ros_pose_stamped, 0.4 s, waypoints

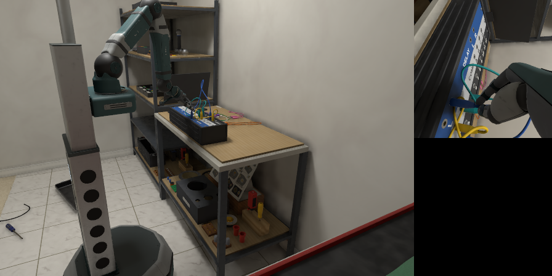R 514 127 947, 58 -32 -75, 54 84 6, 0, tips 7 47 121, 16 59 125, 6 45 70. Base. Camera -190 -1230 1339, 48 80 -35, 86 -51 0
pose: {position: {x: 0.5145, y: 0.1268, z: 0.9469}, orientation: {x: 0.274, y: 0.894, z: -0.072, w: 0.347}}
gripper: {position: 0.0000}
thumb: {thumb_x: 0.0071, thumb_y: 0.0474, thumb_z: 0.1211}
index: {index_x: 0.0163, index_y: 0.0586, index_z: 0.1247}
middle: {middle_x: 0.0063, middle_y: 0.0448, middle_z: 0.0698}
base: {forward: 0.0000, left: 0.0000, turn_left: 0.000}

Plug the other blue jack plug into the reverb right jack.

pose: {position: {x: 0.5136, y: 0.1258, z: 0.9424}, orientation: {x: 0.273, y: 0.896, z: -0.076, w: 0.342}}
gripper: {position: 0.0129}
thumb: {thumb_x: 0.0160, thumb_y: 0.0289, thumb_z: 0.1246}
index: {index_x: 0.0152, index_y: 0.0628, index_z: 0.1251}
middle: {middle_x: 0.0063, middle_y: 0.0448, middle_z: 0.0718}
base: {forward: -0.0001, left: 0.0000, turn_left: 0.000}
